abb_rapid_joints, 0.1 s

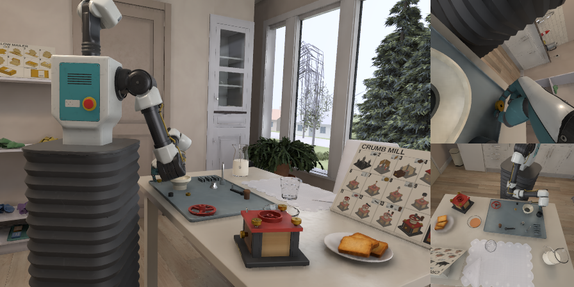R joints -1 20 119 62 -100 -94, 349 -186 772, 29 11 -95, -34 94 0, 11, tips 15 28 125, 15 64 126, 6 44 74, -10 40 66, -21 39 60. Torso joints 327. Base. Camera -1113 -487 1143, 99 2 -12, 2 -100 3
MoveAbsJ [-1.1,20.3,119.3,62.2,-99.8,-93.6], vmax, fine, tool0;
g_MoveTo 11.1;
Set_thumb [15.1,27.6,124.9];
Set_index [15.2,63.9,126.1];
Set_middle [6.3,43.6,74.0];
Set_ring [-10.1,40.0,65.9];
Set_little [-21.2,38.7,59.8];
Set_torso [326.7];
Set_base [0.0,0.0,0.0];

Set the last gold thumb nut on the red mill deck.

MoveAbsJ [-1.1,20.3,119.2,62.2,-99.8,-93.6], vmax, fine, tool0;
g_MoveTo 0.0;
Set_thumb [15.1,34.2,123.0];
Set_index [15.7,57.4,124.1];
Set_middle [6.2,43.9,73.7];
Set_ring [-10.1,40.0,65.7];
Set_little [-21.0,39.2,58.8];
